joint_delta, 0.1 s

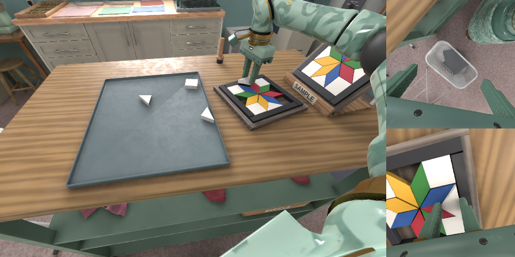R joints 111 62 -98 75 -124 115 -111, 540 -469 992, -1 -1 -100, 100 -8 -1, 30. L joints 156 81 -115 139 164 -129 -149, 300 317 1081, 1 0 -100, -97 -26 -1, 110. Torso joints 276. Base. Head -28 48. Camera 162 -37 1309, 59 -31 -74, -47 -88 0

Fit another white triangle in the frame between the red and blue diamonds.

R493501501491502488491470 B500500500
